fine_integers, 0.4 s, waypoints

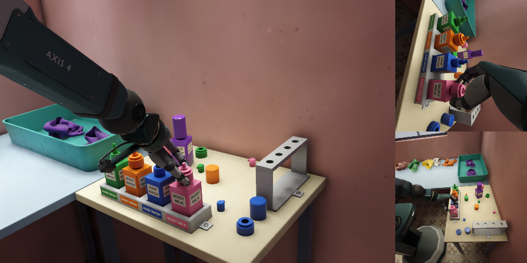R 508 82 916, 38 -36 -85, 69 73 0, 39, tips 15 19 125, 24 74 125, 7 73 125. Base. Camera 7 -395 1269, 71 61 -35, 63 -78 -7
50772,8196,91587,9699,24312,-2672,3927,1472,1930,12450,2407,7385,12539,651,7330,12543,0,0,0

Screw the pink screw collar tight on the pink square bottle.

50798,8252,91590,9222,24165,-2779,3307,1501,2449,12432,2368,6997,12500,651,6839,12544,12,1,-2
